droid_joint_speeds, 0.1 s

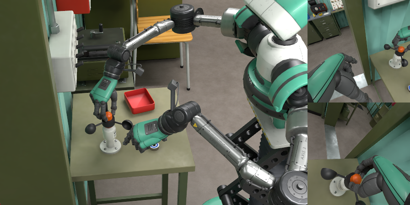R joints 84 42 -83 84 87 -53 -8, 587 -109 158, -1 -1 -100, 66 75 -1, 22, tips 24 28 124, 23 67 125, 4 63 124, -9 41 57, -21 40 52. L joints 58 64 -45 123 66 -68 61, 484 150 256, -1 -41 -91, -100 0 1, 72, tips 15 12 123, 15 -106 124, 6 -44 74, -10 -40 67, -21 -39 60. Torso joints 285. Base. Camera 588 1137 1176, -10 -78 -62, -99 14 0

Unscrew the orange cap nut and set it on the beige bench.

[-0.13, -0.46, 0.37, -0.97, 0.87, -0.86, -2.22, 0.92, 0.030, -0.006, 0.001, 0.000, 0.000, 0.000, 0.000, 0.000, 0.000, 0.004, 0.002, -0.030, 0.000, 0.000, -0.030, 0.01, -0.02, -0.01, -0.03, 0.00, 0.00, -0.01, 0.25, 0.000, 0.000, 0.000, 0.000, 0.000, 0.000, 0.000, 0.000, 0.000, 0.000, 0.000, 0.000, 0.000, 0.000, 0.000, 0.000, 0.000, 0.000, 0.00]
